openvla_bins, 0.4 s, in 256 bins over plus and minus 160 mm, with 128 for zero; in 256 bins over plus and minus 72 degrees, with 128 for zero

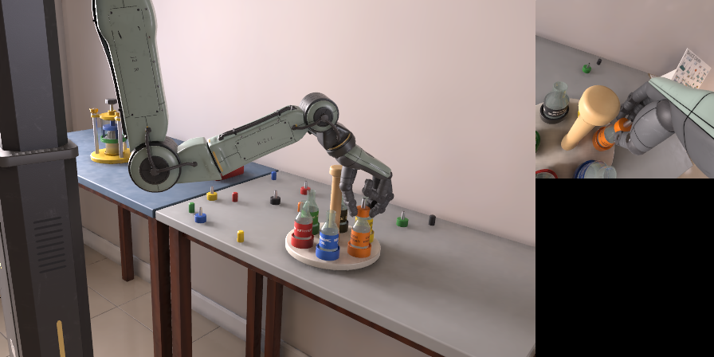R 215 68 1160, -2 94 34, 98 -6 21, 20, tips 19 36 148, 31 74 149, 7 75 149, -13 52 68. Base. Camera 561, 4 -95 -32

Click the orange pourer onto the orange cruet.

128 119 125 128 128 128 16 125 101 139 130 143 133 128 141 134 128 128 128 128 128 128
